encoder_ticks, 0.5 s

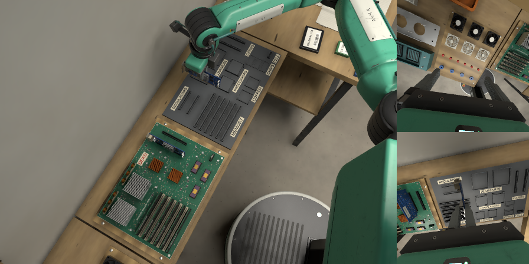R joints 78 69 -80 110 -95 90 -127, 528 -389 133, 0 0 -100, -22 -98 0, 11. L joints 91 65 -82 115 94 -98 51, 511 333 224, 0 0 -100, 0 -100 0, 110. Torso joints 638. Base. Camera 399 97 981, 10 -33 -94, -96 -27 0
2930,2831,1139,3299,969,3070,608,11,3080,2784,1118,3356,3118,934,2624,110,638,0,0,2048

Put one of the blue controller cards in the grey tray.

2930,2972,1127,3239,992,3039,410,0,3081,2784,1118,3355,3118,934,2623,110,638,0,0,2048
